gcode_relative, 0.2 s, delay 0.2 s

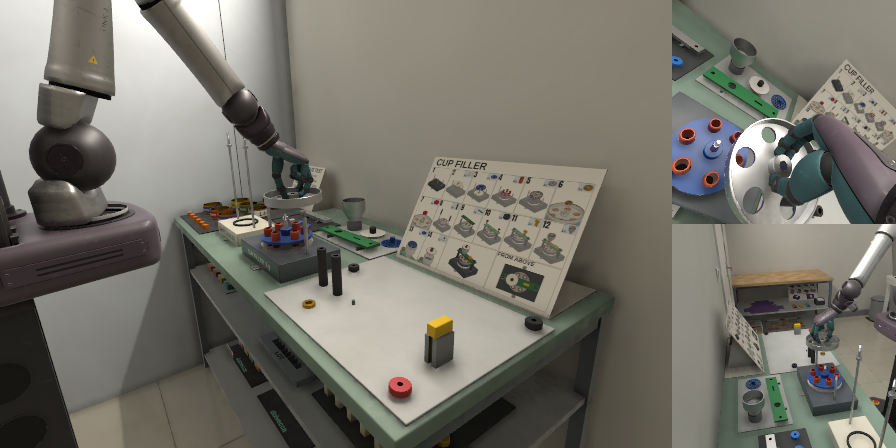R 490 3 208, -1 -1 -100, 98 -22 -1, 22, tips 15 26 124, 24 62 125, 6 65 125, -10 43 56, -22 42 51. Base. Camera -37 -737 382, 64 71 -28, 73 -68 -5

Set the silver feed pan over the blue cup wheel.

G91 G1 X6.4 Y19.5 Z-17.4 A0.2 B0.0 C-0.3 S7.3
